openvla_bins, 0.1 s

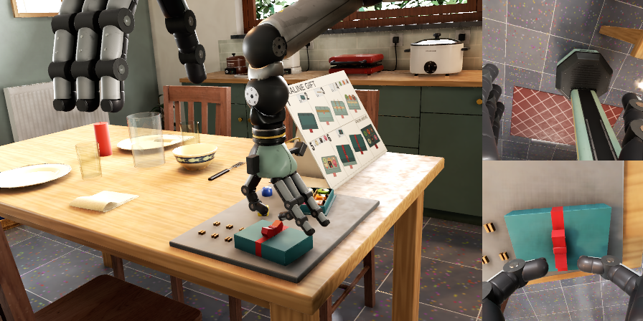R 60 107 874, 6 96 27, 73 14 -67, 27, tips 0 -23 129, 23 98 133, 0 22 131, -23 98 133. L -78 -72 398, 7 96 28, 44 -28 85, 126, tips 0 76 145, 23 -74 147, 0 -74 147, -23 -74 147. Base. Camera 424, -7 -96 -28

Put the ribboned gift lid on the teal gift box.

128 130 129 128 128 128 56 128 128 128 128 128 128 128 128 128 128 128 128 128 128 128 128 128 128 255 128 128 128 128 128 128 128 128 128 128 128 128 128 128 128
